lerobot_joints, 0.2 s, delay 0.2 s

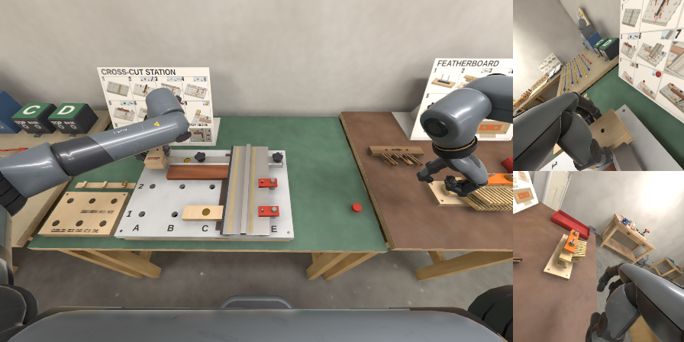R joints 110 102 -125 109 -103 95 -44, 402 -467 196, -1 0 -100, -40 -92 1, 22, tips 17 20 108, 26 73 109, 6 44 75, -13 40 67. L joints 53 62 -64 100 50 -107 136, 583 341 125, 1 1 -100, -2 -100 -1, 50, tips 16 -13 124, 27 -79 125, 6 -80 124, -15 -79 121. Torso joints 698. Base. Head 0 53. Camera 125 -1 624, 60 0 -80, 0 -100 0
{"right_j1.pos": 110.3, "right_j2.pos": 101.7, "right_j3.pos": -125.4, "right_j4.pos": 108.7, "right_j5.pos": -103.0, "right_j6.pos": 95.5, "right_j7.pos": -44.0, "right_grip.pos": 23, "right_thumb_x.pos": 17.2, "right_thumb_y.pos": 19.6, "right_thumb_z.pos": 107.8, "right_index_x.pos": 26.4, "right_index_y.pos": 73.1, "right_index_z.pos": 109.1, "right_middle_x.pos": 5.6, "right_middle_y.pos": 43.8, "right_middle_z.pos": 74.8, "right_ring_x.pos": -13.1, "right_ring_y.pos": 40.1, "right_ring_z.pos": 66.6, "left_j1.pos": 52.8, "left_j2.pos": 61.5, "left_j3.pos": -64.3, "left_j4.pos": 100.0, "left_j5.pos": 49.8, "left_j6.pos": -106.6, "left_j7.pos": 135.9, "left_grip.pos": 52, "left_thumb_x.pos": 16.4, "left_thumb_y.pos": -13.4, "left_thumb_z.pos": 123.6, "left_index_x.pos": 26.5, "left_index_y.pos": -79.5, "left_index_z.pos": 124.6, "left_middle_x.pos": 5.6, "left_middle_y.pos": -79.6, "left_middle_z.pos": 124.5, "left_ring_x.pos": -15.5, "left_ring_y.pos": -79.4, "left_ring_z.pos": 121.2, "t1.pos": 697.6, "forward.pos": 0.0, "left.pos": 0.0, "turn_left.pos": 0.0, "pan.pos": 0.1, "tilt.pos": 53.0}

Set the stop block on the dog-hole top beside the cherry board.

{"right_j1.pos": 110.2, "right_j2.pos": 101.5, "right_j3.pos": -125.5, "right_j4.pos": 108.7, "right_j5.pos": -103.0, "right_j6.pos": 95.3, "right_j7.pos": -43.9, "right_grip.pos": 23, "right_thumb_x.pos": 17.3, "right_thumb_y.pos": 19.1, "right_thumb_z.pos": 108.0, "right_index_x.pos": 26.9, "right_index_y.pos": 73.5, "right_index_z.pos": 108.4, "right_middle_x.pos": 5.6, "right_middle_y.pos": 44.0, "right_middle_z.pos": 74.9, "right_ring_x.pos": -13.2, "right_ring_y.pos": 40.4, "right_ring_z.pos": 65.9, "left_j1.pos": 52.4, "left_j2.pos": 61.0, "left_j3.pos": -64.1, "left_j4.pos": 99.5, "left_j5.pos": 49.4, "left_j6.pos": -106.5, "left_j7.pos": 135.8, "left_grip.pos": 37, "left_thumb_x.pos": 20.5, "left_thumb_y.pos": -53.1, "left_thumb_z.pos": 112.3, "left_index_x.pos": 24.6, "left_index_y.pos": -56.5, "left_index_z.pos": 120.0, "left_middle_x.pos": 5.6, "left_middle_y.pos": -67.1, "left_middle_z.pos": 121.9, "left_ring_x.pos": -15.4, "left_ring_y.pos": -73.8, "left_ring_z.pos": 120.5, "t1.pos": 698.4, "forward.pos": 0.0, "left.pos": 0.0, "turn_left.pos": 0.0, "pan.pos": 0.2, "tilt.pos": 53.0}
